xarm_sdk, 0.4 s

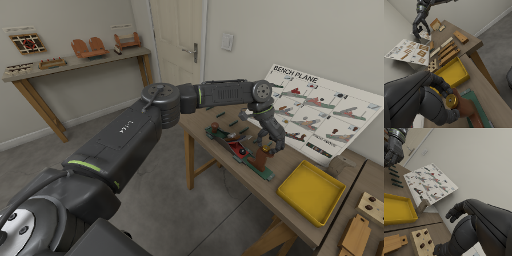R 432 -400 1041, 41 9 -91, 89 19 42, 52, tips 11 7 104, 18 72 105, 3 72 105, -8 31 50, -17 32 45. L 557 -32 969, 0 1 -100, 23 97 1, 30, tips 12 -18 104, 20 -60 105, 5 -61 105, -8 -34 55, -18 -33 50. Base. Camera 128 36 1376, 65 35 -67, 47 -88 0
right.set_servo_cartesian([431.6, -399.7, 1040.8, 155.1, -0.2, 101.9])
right.set_gripper_position(551)
right.move_thumb(10.5, 7.2, 104.2)
right.move_index(17.7, 72.1, 105.1)
right.move_middle(3.4, 71.9, 105.3)
right.move_ring(-8.1, 31.2, 50.1)
right.move_little(-17.3, 31.6, 45.3)
left.set_servo_cartesian([556.7, -32.1, 969.3, 179.5, -0.3, 166.7])
left.set_gripper_position(313)
left.move_thumb(12.3, -18.1, 104.4)
left.move_index(19.9, -60.1, 105.0)
left.move_middle(5.2, -60.6, 105.3)
left.move_ring(-8.3, -34.3, 55.1)
left.move_little(-17.8, -32.7, 49.9)
base.move(0.0, 0.0, 0.0)

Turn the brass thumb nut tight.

right.set_servo_cartesian([431.4, -399.2, 1041.2, 155.1, -0.1, 101.9])
right.set_gripper_position(545)
right.move_thumb(10.8, 7.4, 104.1)
right.move_ring(-8.3, 31.2, 49.7)
right.move_little(-16.1, 31.5, 45.6)
left.set_servo_cartesian([555.5, -32.2, 969.9, 179.6, 0.2, 217.7])
left.set_gripper_position(319)
left.move_thumb(12.4, -18.0, 104.4)
left.move_index(19.9, -60.0, 105.0)
left.move_middle(5.2, -61.1, 105.3)
left.move_ring(-8.3, -34.2, 54.5)
left.move_little(-17.6, -32.6, 50.5)
